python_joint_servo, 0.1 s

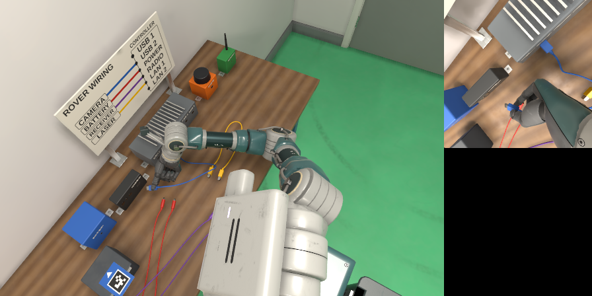R joints 30 38 -31 104 -117 83 -65, 525 -77 904, 2 89 -46, 31 -45 -84, 0, tips 17 35 125, 16 55 126, 7 45 63, -10 43 56, -22 42 51. Torso joints 717. Base. Camera 66 55 1804, 32 -35 -88, -85 -52 -11
arm.servo_j([0.527, 0.668, -0.542, 1.824, -2.037, 1.454, -1.126])
arm.gripper.move(0.000)
arm.move_thumb(0.017, 0.035, 0.125)
arm.move_index(0.016, 0.055, 0.126)
arm.move_middle(0.007, 0.045, 0.063)
arm.move_ring(-0.010, 0.043, 0.056)
arm.move_little(-0.022, 0.042, 0.051)
torso.move(0.717)
base.move(0.000, 0.000, 0.000)

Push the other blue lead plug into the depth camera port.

arm.servo_j([0.442, 0.638, -0.465, 1.809, -1.982, 1.372, -0.987])
arm.move_thumb(0.018, 0.045, 0.122)
arm.move_index(0.018, 0.043, 0.122)
arm.move_middle(0.007, 0.044, 0.063)
arm.move_ring(-0.011, 0.043, 0.056)
arm.move_little(-0.021, 0.041, 0.051)
